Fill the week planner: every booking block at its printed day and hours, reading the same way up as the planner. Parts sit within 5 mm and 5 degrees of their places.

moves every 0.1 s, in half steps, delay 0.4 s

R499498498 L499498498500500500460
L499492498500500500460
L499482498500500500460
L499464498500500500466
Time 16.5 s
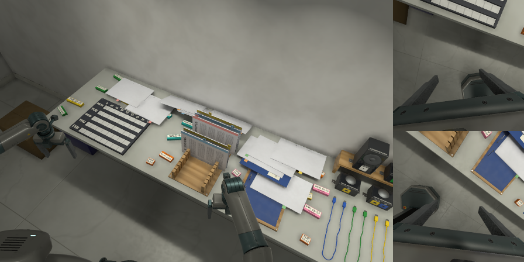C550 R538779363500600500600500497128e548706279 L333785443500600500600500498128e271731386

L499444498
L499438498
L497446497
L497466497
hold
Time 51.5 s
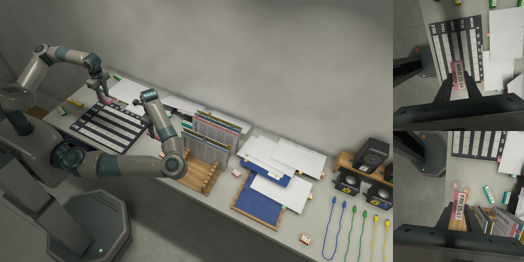C550 R451774472500600500551500586035e482734398 L370774538500600500548500588035e292720568

hold
L496508499
L496522499
L496548499
L494572499
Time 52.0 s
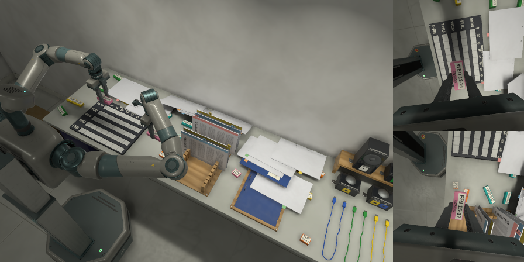C550 R451774472500600500551500586035e481734398 L370774538500600500548500588035e292720568

L492602500
L492620500
L492632500
L492638500
L492638500500498500500
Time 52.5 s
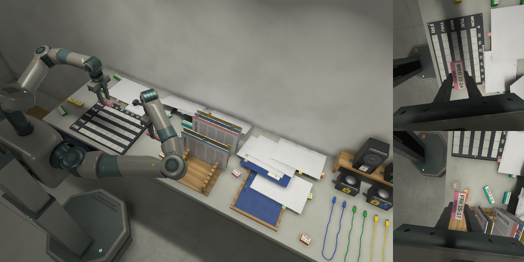C550 R451774472500600500551500586035e481734398 L369781538500600500548500588035e292725569

L492636500e496584501
L492622500e496570499
L492604500
L494574499
L494548499500500498500
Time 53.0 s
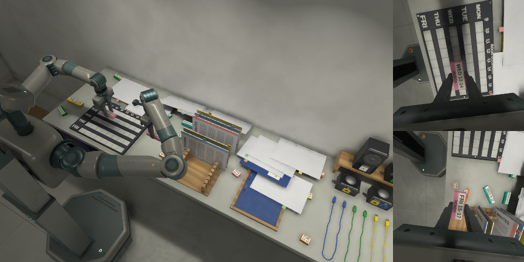C550 R451774472500600500551500586035e481734398 L368812538499600500548501588035e290746571

L496524499
L496510499
hold
hold
hold
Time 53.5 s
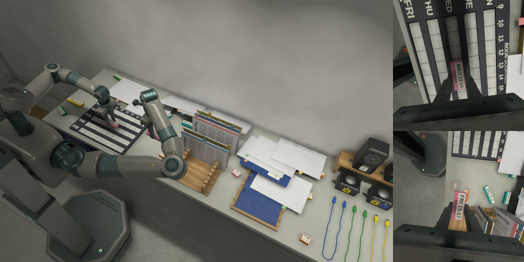C550 R451774472500600500551500586035e481734398 L367831538499600500547500588035e290755571

L498502501
L497506503
L497514503
L498520501
L498522500
L498520500
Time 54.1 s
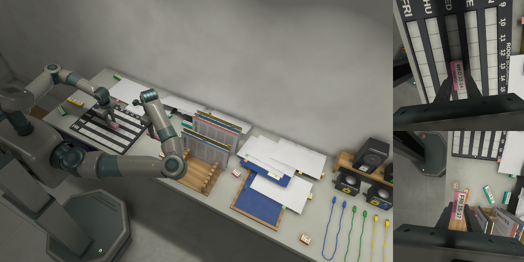C550 R451774472500600500551500586035e481734398 L367832538500600500547500588035e289756571

L498516500
L498512500
hold
L496502499
hold
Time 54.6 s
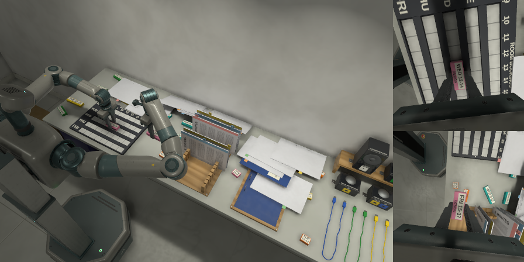C550 R451774472500600500551500586035e481734398 L367836539500600500547500588035e289758571

hold
R489504501 L498498500500500500519
R478510505
R460524512
R441538522 L498496500
R418554529500498500500 L498488500
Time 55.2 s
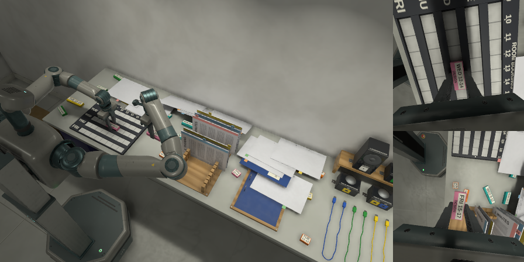C550 R451774472500600500551500586035e481734398 L367838539500600500547500588035e289759571

R402564535 L498476500
R392572536 L498454501
R389574539501498502500e496518602 L494436509
R387576537e490520611 L485430527
R387576539501496502500 L474438553
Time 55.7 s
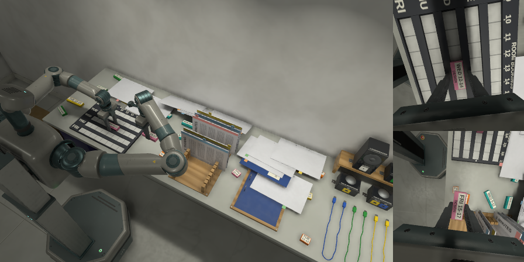C550 R442780475500600499551500586035e482735404 L367837539500600500547500588054e289759571

R387576539 L462458583
R387576539 L452480605
R389574539500498500500 L447492617500502500500
R389576538 L446498622
R389576538 L446498622
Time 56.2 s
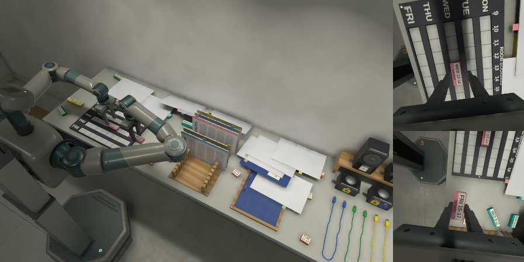C550 R419796483500600500550500587035e481739426 L365826543500600500547500588054e286752572

R394576535502498500500 L446498622
R412574529 L446498622
R432570522502498500500 L446498622
R460558512e473544534 L446498622
R480544505e486532513 L446498622502502500500
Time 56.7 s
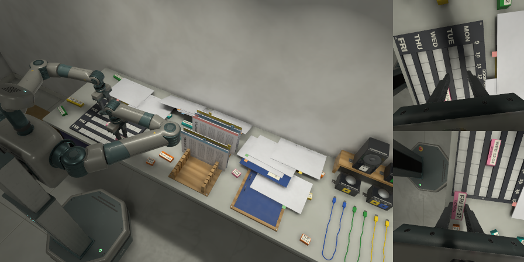C550 R393815492500600499549501587035e468752460 L354823570500600499548501588054e268749573

R494532500e496520501 L446498622
R498522500 L448496623
R500514498 L448496623
L448498623
L449500617
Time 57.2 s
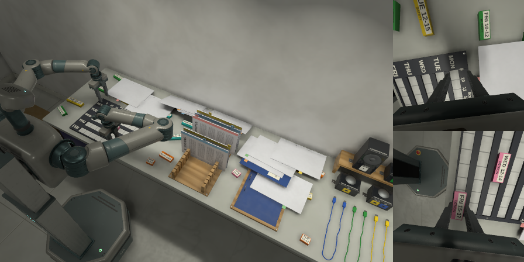C550 R382827496500600500548500588035e462760469 L343823594500600499548501587054e261749573

L454504606
L464514584502502500500
L475524558
L488528532
L497526514
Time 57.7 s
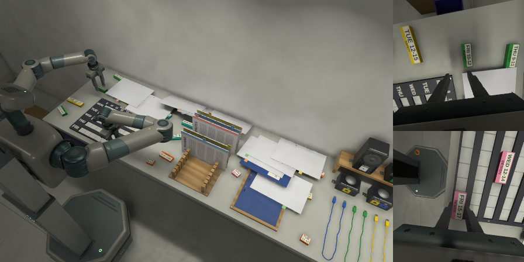C550 R382831496500600500548500588035e462762469 L331823620500600499549501587054e261749573

L500516502
hold
hold
hold
hold
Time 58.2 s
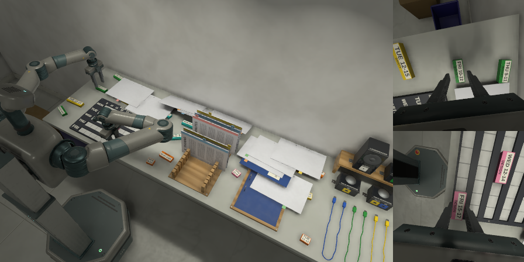C550 R382831496500600500548500588035e462762469 L326828633499600499550501587054e266752573

hold
L501498496
R503498497 L503496495
hold
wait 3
R498504500
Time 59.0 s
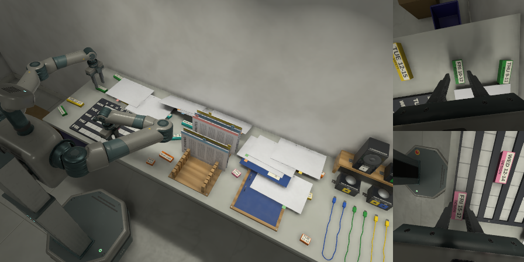C550 R382831496500600500548500588035e462762468 L326829633499600500550501587054e266753573

R498508500
R498516500
R499520498
R499522498
R500520498
R500518498
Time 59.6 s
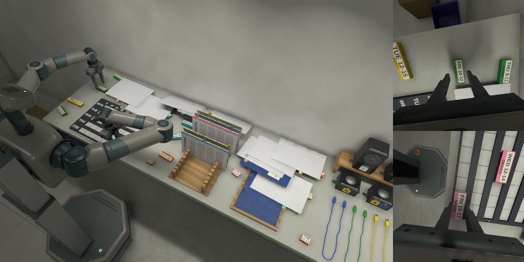C550 R382832496500600500548500588035e462763468 L326829632499600500550501587054e266752573

R503514497
hold
hold
hold
hold
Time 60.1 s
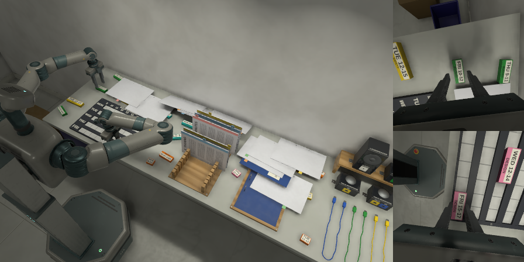C550 R382836496500600500548500588035e462766468 L326829632499600500550501587054e266752573

R500500498500500500519 L499508498
L499518498
R500498498 L499536498
R500496498 L499546498
R500488498 L499544498
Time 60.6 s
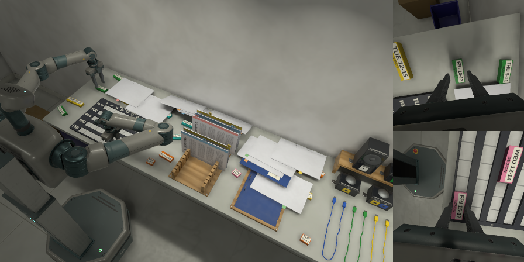C550 R383837496500600500548500588037e462766467 L326829632499600500550501587054e266752573

R500474498 L499536498
R503452497500504500500
R507434496500510500500 L500508498500500498460
R522434493500528500500 L500500498500500498460
R540444490500548500500 L500498498500500500460
